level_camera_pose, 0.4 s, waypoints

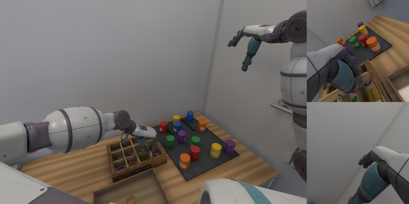R 370 124 644, -7 82 57, -11 -57 81, 119, tips 21 -14 152, 30 130 154, 6 130 155. L -38 567 531, 5 100 4, -92 6 -40, 0, tips 21 -48 152, 34 -67 154, 8 -68 154. Base. Camera 663, -1 48 88, 100 3 0
R593531411493582557489443581119t500500500i500500500m500500500 L490642383505600504408506460000t500500500i500500500m500500500 B500500500

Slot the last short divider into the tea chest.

L490644383t501483494i498509497m499509496
